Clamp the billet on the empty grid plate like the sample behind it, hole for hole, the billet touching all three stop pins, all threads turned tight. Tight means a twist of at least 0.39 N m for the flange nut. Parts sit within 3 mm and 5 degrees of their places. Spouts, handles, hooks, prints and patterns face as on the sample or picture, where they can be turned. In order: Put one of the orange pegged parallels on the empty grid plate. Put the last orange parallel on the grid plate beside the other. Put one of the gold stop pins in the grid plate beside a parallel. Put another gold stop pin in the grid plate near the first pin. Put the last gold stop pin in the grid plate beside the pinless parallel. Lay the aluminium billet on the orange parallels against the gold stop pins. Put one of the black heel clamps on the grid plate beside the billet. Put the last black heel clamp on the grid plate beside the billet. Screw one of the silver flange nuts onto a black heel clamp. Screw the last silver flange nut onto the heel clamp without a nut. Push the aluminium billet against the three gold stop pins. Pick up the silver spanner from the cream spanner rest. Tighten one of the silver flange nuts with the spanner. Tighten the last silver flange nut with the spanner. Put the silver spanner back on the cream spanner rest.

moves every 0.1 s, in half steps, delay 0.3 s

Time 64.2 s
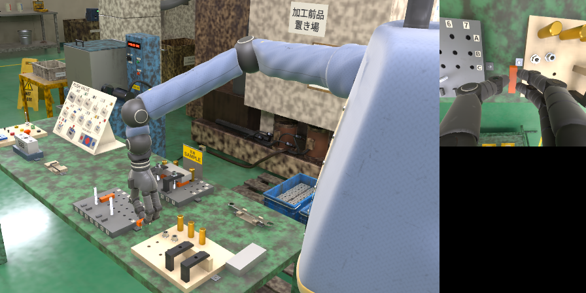C523 R445689555504600496572495431011t500483676i515516678m485516678e532561600

R438504583
R444510574
R452512565
R470514542
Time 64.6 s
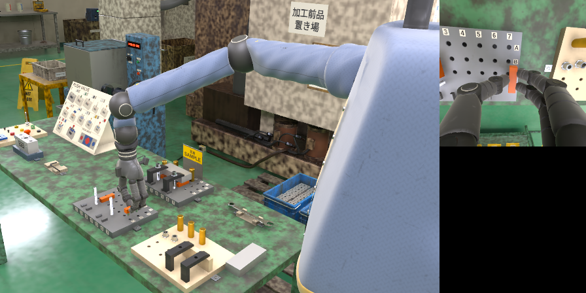C523 R431689573504600496572494431011t500483676i515516678m485516678e527560597

R485512522
R496508505
hold
hold
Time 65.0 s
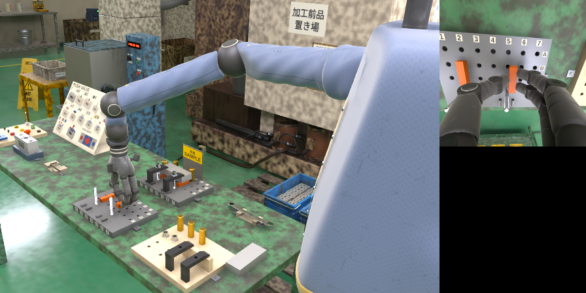C523 R422693585504600496572494431011t500483676i515516678m485516678e520563592

R501496498
hold
hold
hold
R498502499
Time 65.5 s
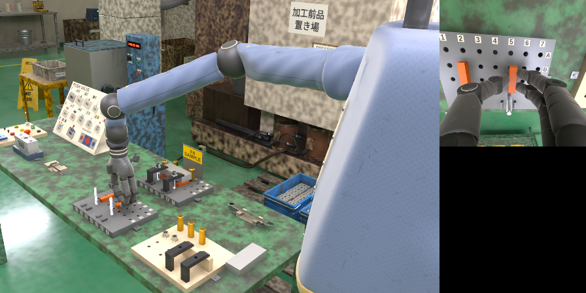C523 R422694586503600497572495431011t500483676i515516678m485516678e519564591

R494508504
R495514502
R498514499
R501512498
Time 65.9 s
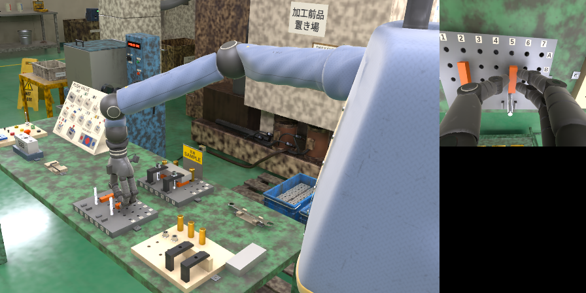C523 R421695586503600497572495431011t500483676i515516678m485516678e519564591

R500514496
hold
R502498496
hold
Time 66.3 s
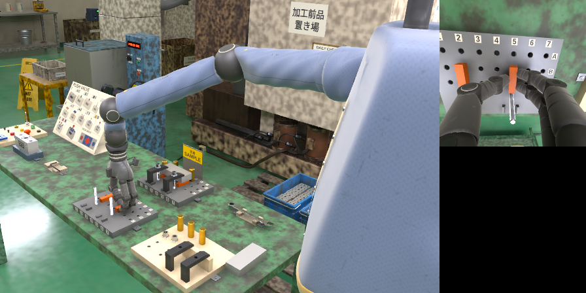C523 R420698587503600497572495431011t500483676i515516678m485516678e518566589

hold
Rt500504499i500496499m500496499
Rt500501500i500499500m500499500
Rt500498500i500502500m500502500
Rt500497500i500503500m500503500
hold
R501498498
R501494498
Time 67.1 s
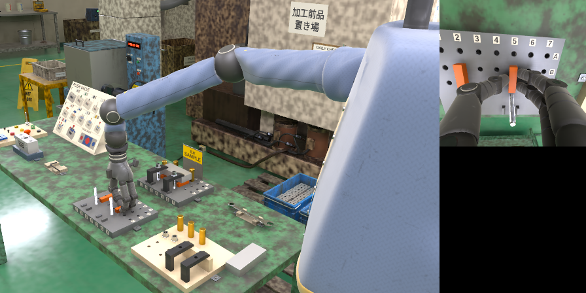C523 R420699587503600497572496431014t500481676i515518678m485518678e518567589

R501488498
R502478496m500501500
R502468496t500499500i500501500
R511460494500506500500
R528458485500514500500t500499501e527480519
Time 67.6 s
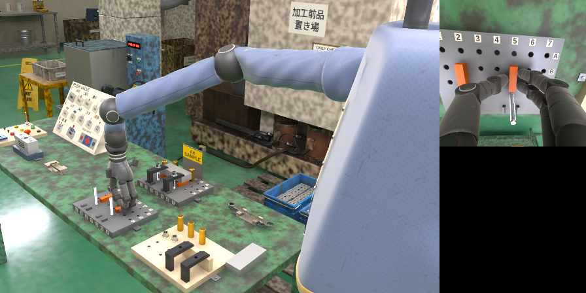C523 R420698587503600497572495431017t500480676i515520678m485520678e518567589

R547462476502524501500t500496501i500503500m500503500e539482531
R558468469502532501500
R566472466500536500500
R569478463500538500500
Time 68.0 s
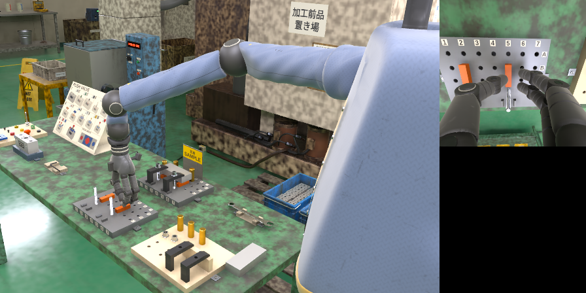C523 R424690585503600497567496426019t500478676i515520678m485520678e521562593

R569480463500538500500
R569482463501538498500
R569482463501538498500
R568484461501538498500e551502523
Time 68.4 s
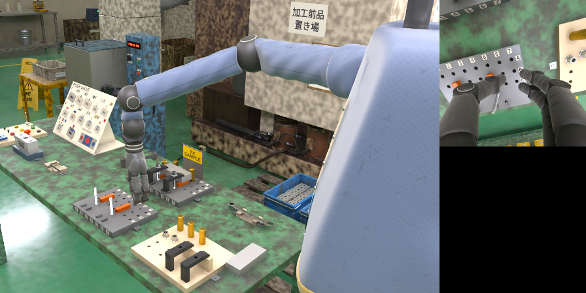C523 R437685579500600498545498411025t500475677i515523678m485523678e534560601

R570486461500538500500e549504522
R569488463501538498500e548506520
R571492464501540498500e543498517
R569492463501538498500e535480514
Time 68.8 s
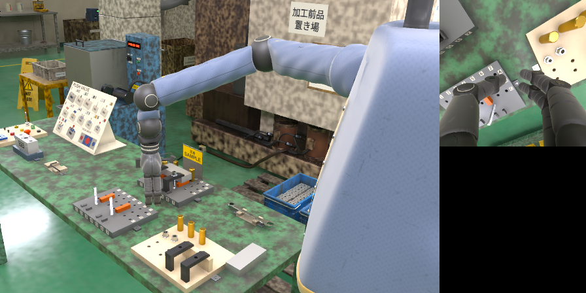C523 R451682571500600499519499402025t500475677i515523678m485523678e546561607

R567498462503536499500e530484512
R564500465503536499500e530500510
R552508472501528498500e530514510
R534510481498514499500e517512505
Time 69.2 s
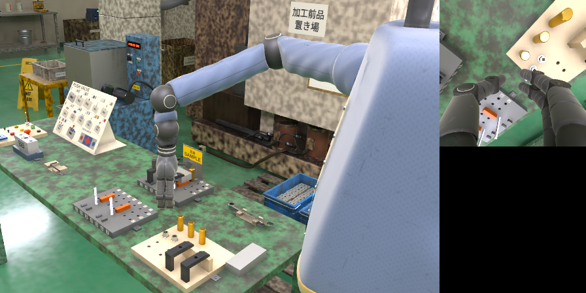C523 R466681565499600500492500400025t500475677i515523678m485523678e556559611

R518512488
R507502494
hold
hold
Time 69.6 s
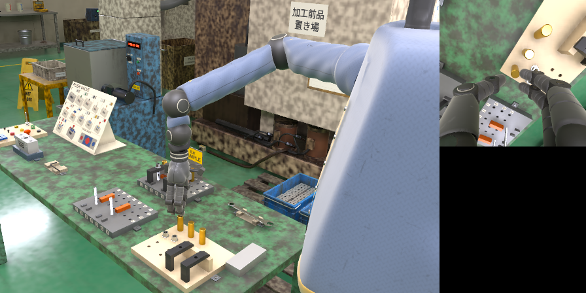C523 R475683560500600500476500403025t500475677i515523678m485523678e561560613

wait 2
R502510496
R502524496
R503532497
R503532497
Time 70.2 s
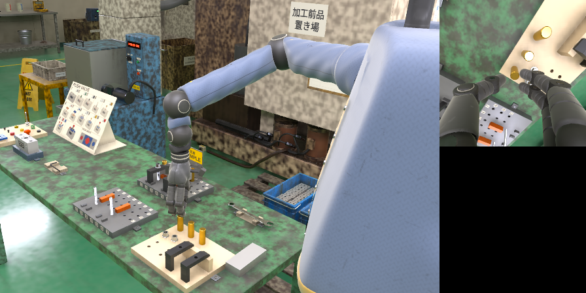C523 R476684560500600500476500403025t500475677i515523678m485523678e561560613

R503526497
R501516498
hold
R502500496
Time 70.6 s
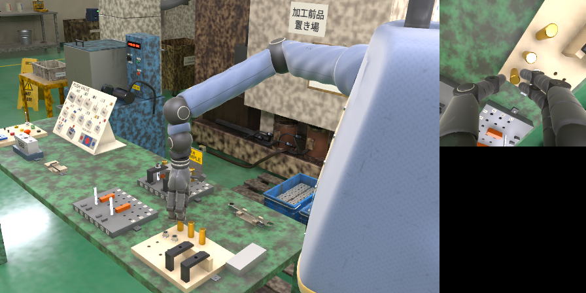C523 R476690559500600500476500403025t500475677i515523678m485523678e561564613

Rt500505500i500496500m500495500
Rt500506500i500495500m500494500
Rt500506500i500495500m500494500
Rt500506500i500495500m500494500
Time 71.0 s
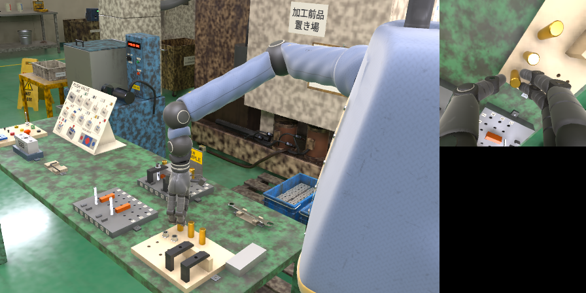C523 R476693559500600500476500403025t500475677i515523678m485523678e560565613

Rt500506500i500495500m500494500
Rt500501499i500495500m500499499
Rt500503498i500498499m500496498
Rt500508497i500495498m500493497
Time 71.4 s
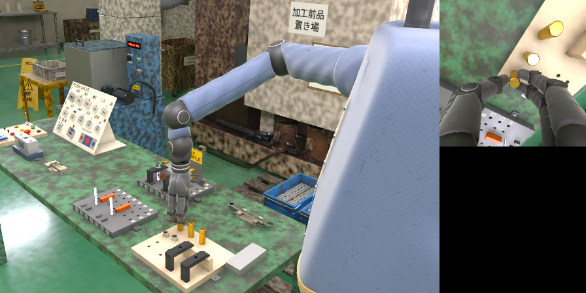C523 R476693559500600500476500403013t500482677i515518678m485517679e560565613

Rt500511496i500495497m500492497
hold
Rt500509497
Rt500508497i500494498
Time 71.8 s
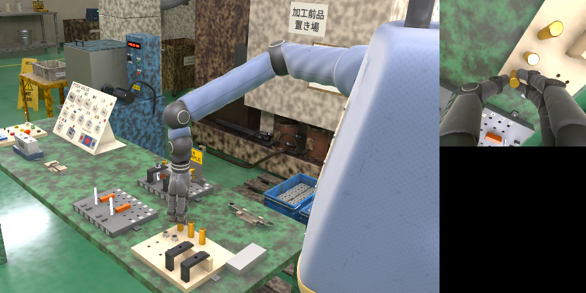C523 R476693559500600500476500403011t500483677i515516678m485516678e560565613

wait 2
R501490498
R501482498
R499474497
R498468499e501480503
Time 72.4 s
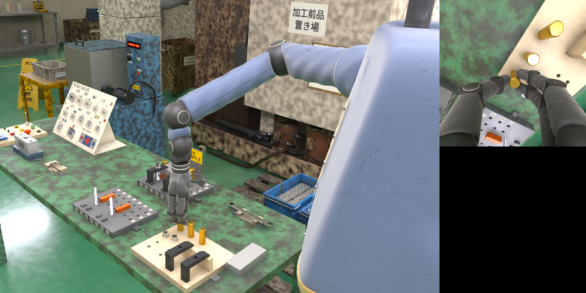C523 R476693559500600500476500403009t500484677i515516678m485516678e560565613

R482464512501504498500t500509497
R465464529501508498500t500510496i500493497m500491497
R441470550500514500500t500511495i500492497m500490496
R428480561500518500500t500512495i500491497
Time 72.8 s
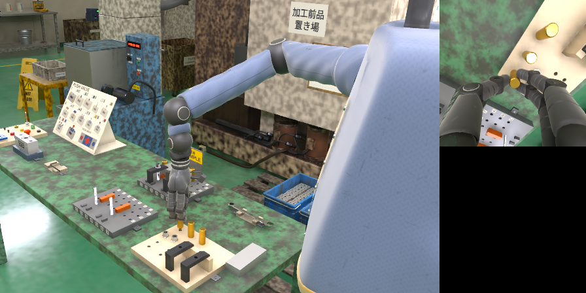C523 R476689560500600500476500403009t500484677i515516678m485516678e561563613

R419484567502520501500e457496485
R417486568502520501500e456492482
R418488568502520501500
R420490569502520501500
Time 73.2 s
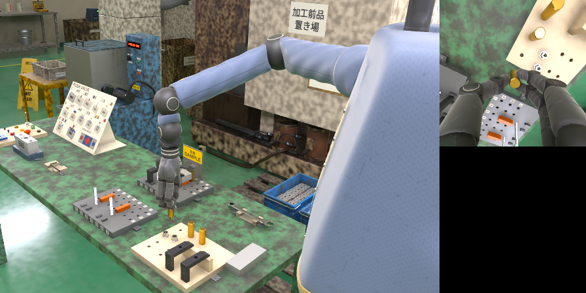C523 R465683569500600499467499406009t500485676i515516678m485516678e557560612

R420494569502520501500
R419494571504520502500
R418496570504520502500e431510463
R416496569503520503500e426510459
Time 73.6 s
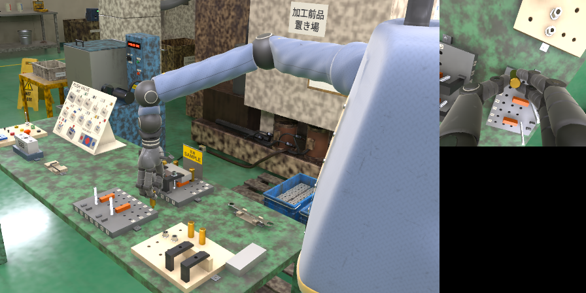C523 R447682584501600499454500411009t500485676i515516678m485516678e546559607

R418498568503520503500e422514453
R421502567504520502500e412520441
R430508560504518502500e412528436
R441510550504514502500e414530435
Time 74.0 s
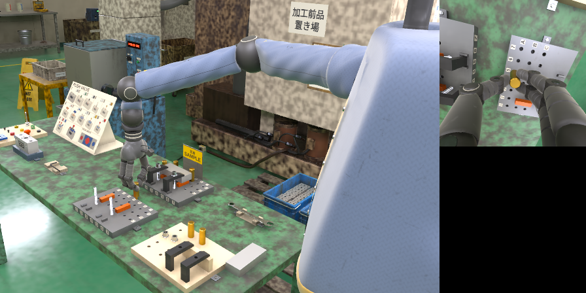C523 R430682599501600499442500419009t500485676i515516678m485516678e533561600

R460512534504508502500
R478512517
R493504506
R500500500502500501500
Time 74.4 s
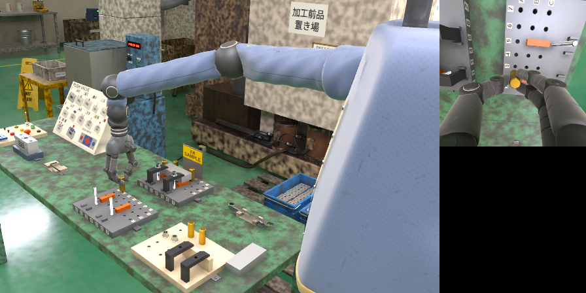C523 R415684612501600499432500427009t500485676i515516678m485516678e516564589

hold
hold
hold
hold
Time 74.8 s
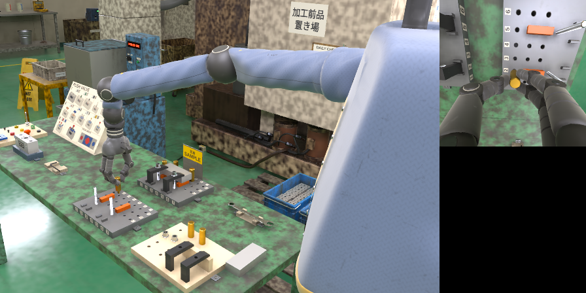C523 R411686615500600500431500428009t500485676i515516678m485516678e512567585

hold
R504494495
hold
hold
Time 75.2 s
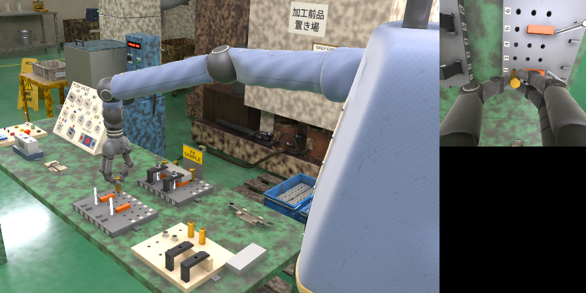C523 R411687615500600500431500428009t500485676i515516678m485516678e512567584

hold
R504504495
R505510493
R504514495
R502512494
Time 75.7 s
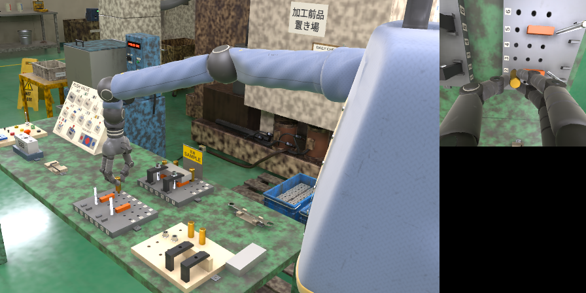C523 R412686615500600500431500428009t500485676i515516678m485516678e512567585

R503512497
R503510497
hold
hold
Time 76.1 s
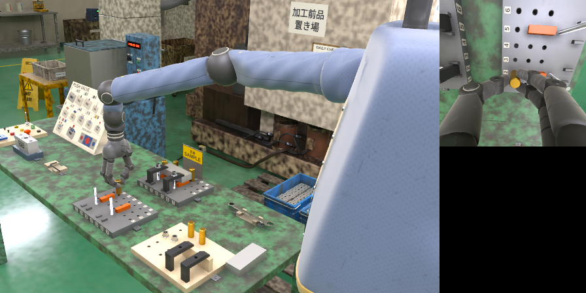C523 R412690614500600500431500428009t500485676i515516678m485516678e512569584

hold
hold
R503496497t500508497i500493498m500492498
Rt500503499i500498499m500497499
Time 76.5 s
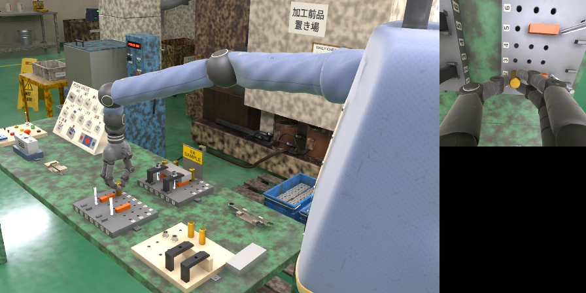C523 R412692614500600500431500428009t500485676i515516678m485516678e512570584

Rt500499500i500501500m500501500
Rt500498500i500502500m500502500
Rt500497500i500503500m500503500
Rt500496500i500504500m500504500
Rt500494500i500507500m500507500
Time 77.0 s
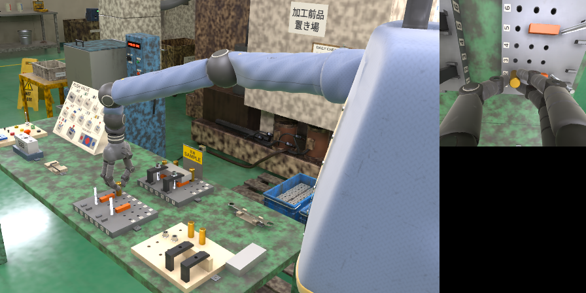C523 R412692614500600500431500428011t500483677i515517678m485517678e512570584

Rt500495500i500504500
Rm500502500
R502496496
hold
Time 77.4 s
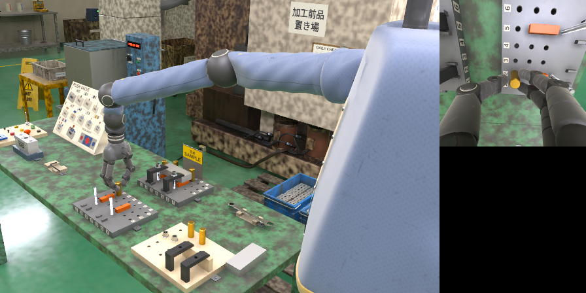C523 R412691614500600500431500428020t500479677i515521678m485521678e512570584

R502490496
R502482496
R502470496
R507464494
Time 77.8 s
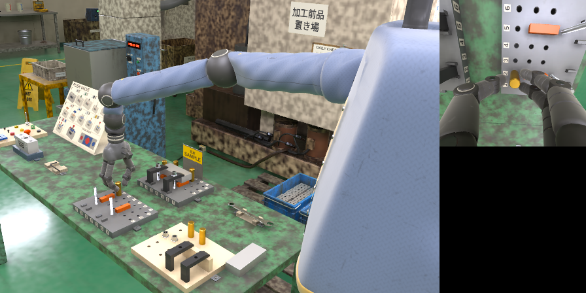C523 R412691614500600500431500428025t500476677i515523678m485524678e512570584

R521458480
R538456464e540466535
R560460447e558454549
R577470432e570460552
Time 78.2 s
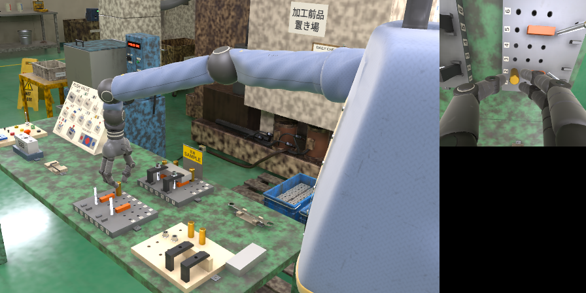C523 R412687614500600500431500428025t500476677i515523678m485524678e513567586

R585480424
R585486422
R585490422e565498537
R583492423e551476529
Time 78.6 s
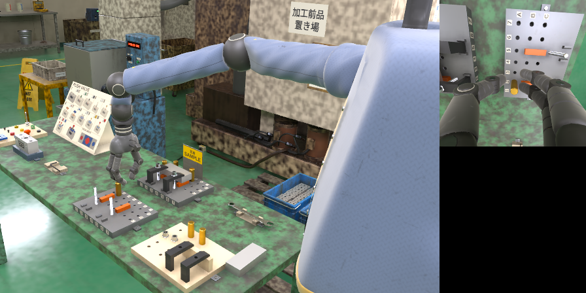C523 R423680605500600501431501428025t500476677i515523678m485524678e527557597

R584496422e547476523
R584494420e549488524
R588502421e549506522
R585500422e546504521
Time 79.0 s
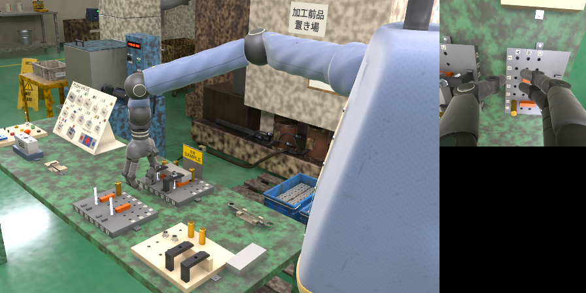C523 R441678590499600501431500428025t500476677i515523678m485524678e542554606

R585504422e542508519
R585504422e539510516
R585506424e533514514
R583510423e532516511
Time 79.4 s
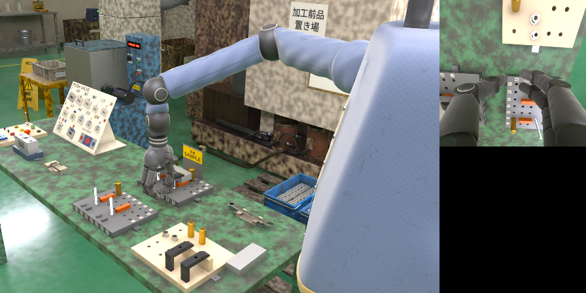C523 R458678574499600501431500428025t500476677i515523678m485524678e553552610

R576514429e523520507
R565516440e517518505
R544516460e513514505
R525514476
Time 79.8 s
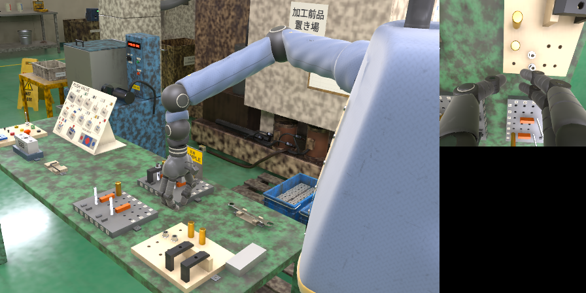C523 R476679559499600501431500428025t500476677i515523678m485524678e560554613

R511510489
hold
hold
hold
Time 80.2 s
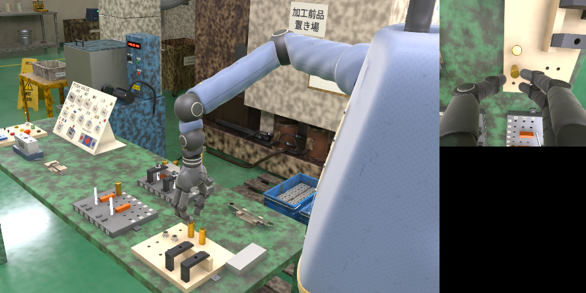C523 R486684550500600501431500428025t500476677i515523678m485524678e562557614

hold
hold
hold
R499498497
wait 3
R502510496
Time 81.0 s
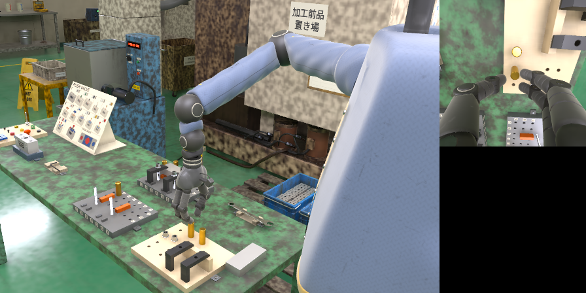C523 R486684550500600500431500428025t500476677i515523678m485524678e562557614

R500522496
R500532496
R502534496
R503526497
R503516499
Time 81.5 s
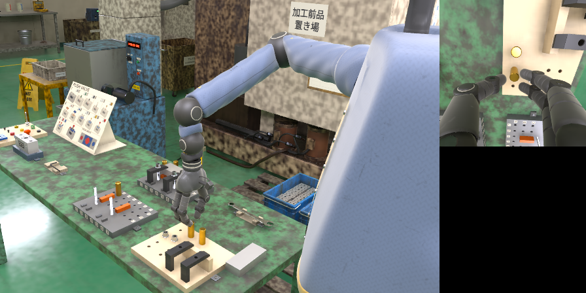C523 R486687550500600500431500428025t500476677i515523678m485524678e561558613

hold
hold
hold
Rt500506500i500495500m500494500
